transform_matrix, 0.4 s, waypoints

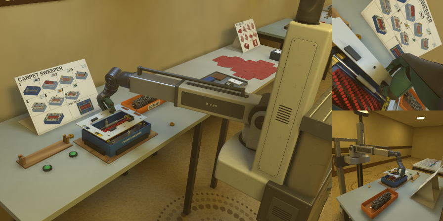R 781 131 121, -16 -25 -96, 98 4 -18, 39, tips 15 20 122, 21 74 123, 4 74 123, -13 67 119, -28 69 107. Base. Camera -285 1101 912, 52 -71 -48, -78 -62 8
matrix: -0.079 0.984 -0.161 0.781 0.968 0.037 -0.247 0.131 -0.237 -0.176 -0.955 0.121; gripper: 0.039; thumb: 0.015 0.020 0.122; index: 0.021 0.074 0.123; middle: 0.004 0.074 0.123; ring: -0.013 0.067 0.119; little: -0.028 0.069 0.107
base: 0.000 0.000 0.000

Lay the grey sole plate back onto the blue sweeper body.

matrix: -0.078 0.983 -0.165 0.786 0.968 0.036 -0.249 0.096 -0.239 -0.179 -0.954 0.105; gripper: 0.024; thumb: 0.015 0.043 0.115; index: 0.021 0.059 0.121; middle: 0.004 0.066 0.121; ring: -0.013 0.065 0.119
